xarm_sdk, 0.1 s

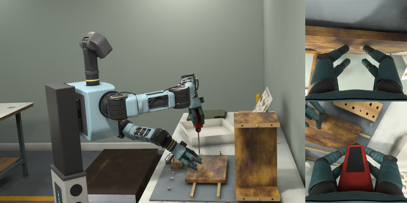R 576 -64 224, 17 -6 -98, 34 94 0, 35, tips 19 -27 129, 19 24 129, -19 25 130, -19 -25 130. L 461 -209 66, 66 -42 -62, 54 84 0, 30, tips 19 23 131, 19 -24 131, -19 -22 131, -19 22 131. Base. Camera -614 -1853 770, 45 87 -20, 88 -47 -6
right.set_servo_cartesian([575.7, -63.8, 223.7, -179.8, 10.2, 160.2])
right.set_gripper_position(264)
right.move_thumb(18.6, -26.5, 129.0)
right.move_index(18.6, 24.4, 129.5)
right.move_middle(-18.6, 24.9, 130.0)
right.move_ring(-18.6, -24.7, 129.7)
left.set_servo_cartesian([461.1, -208.9, 66.3, -179.8, 51.6, 147.5])
left.set_gripper_position(232)
left.move_thumb(18.6, 23.0, 131.4)
left.move_index(18.6, -23.7, 131.4)
left.move_middle(-18.6, -22.4, 130.9)
left.move_ring(-18.6, 22.5, 130.8)
base.move(0.0, 0.0, 0.0)

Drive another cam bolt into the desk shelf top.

right.set_servo_cartesian([576.8, -63.8, 228.1, -179.8, 10.1, 160.3])
right.set_gripper_position(150)
right.move_thumb(18.6, 4.3, 115.1)
right.move_index(18.6, -19.9, 101.4)
right.move_middle(-18.6, -19.9, 102.0)
right.move_ring(-17.6, 20.3, 101.7)
left.set_servo_cartesian([463.2, -208.0, 56.5, -179.9, 51.2, 147.6])
left.set_gripper_position(214)
left.move_thumb(19.6, 23.0, 131.4)
left.move_index(18.6, -21.6, 131.4)
left.move_ring(-18.6, 22.4, 130.8)
base.move(0.0, -0.1, 0.0)
